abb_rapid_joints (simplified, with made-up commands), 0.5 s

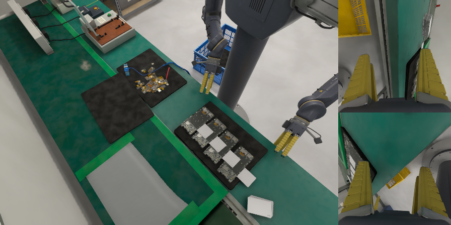R joints -17 18 -52 132 142 83 82, 249 13 745, 50 38 -78, -62 -47 -63, 110. L joints -59 17 14 123 -22 -19 -30, 189 456 732, 80 25 -55, 53 14 83, 110. Camera 696 434 1608, -22 -43 -88, -84 54 -6
T_ROB_R: MoveAbsJ [-17.4,17.9,-52.5,132.1,141.8,83.3,82.3], v10, fine, tool0;
T_ROB_R: g_MoveTo 110.1;
T_ROB_L: MoveAbsJ [-58.7,16.9,13.8,122.9,-22.2,-19.1,-29.8], v10, fine, tool0;
T_ROB_L: g_MoveTo 110.1;

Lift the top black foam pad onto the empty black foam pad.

T_ROB_R: MoveAbsJ [-16.9,16.9,-52.4,131.4,141.3,84.7,81.8], v20, fine, tool0;
T_ROB_L: MoveAbsJ [-58.6,18.3,13.2,122.6,-20.8,-19.5,-29.3], v20, fine, tool0;
